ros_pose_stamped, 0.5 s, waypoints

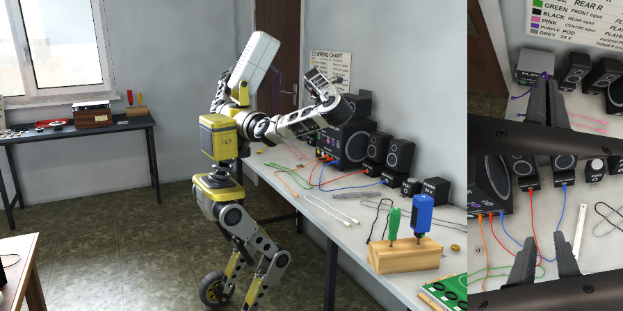R 373 -219 339, 57 0 -82, 0 -100 0, 23. L 560 548 448, 74 -14 -65, -18 -98 0, 2. Base. Camera -641 -1383 698, 40 86 -33, 90 -43 -4
right_pose: {position: {x: 0.3727, y: -0.2187, z: 0.3387}, orientation: {x: -0.954, y: 0.000, z: -0.300, w: 0.002}}
right_gripper: {position: 0.0230}
left_pose: {position: {x: 0.5600, y: 0.5481, z: 0.4480}, orientation: {x: 0.905, y: -0.083, z: 0.415, w: 0.039}}
left_gripper: {position: 0.0023}
base: {forward: 0.0000, left: 0.0000, turn_left: 0.000}

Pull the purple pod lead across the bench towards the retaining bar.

right_pose: {position: {x: 0.3728, y: -0.2188, z: 0.3385}, orientation: {x: -0.954, y: 0.000, z: -0.300, w: 0.002}}
left_pose: {position: {x: 0.5587, y: 0.5486, z: 0.4572}, orientation: {x: 0.902, y: -0.083, z: 0.421, w: 0.039}}
left_gripper: {position: 0.0000}
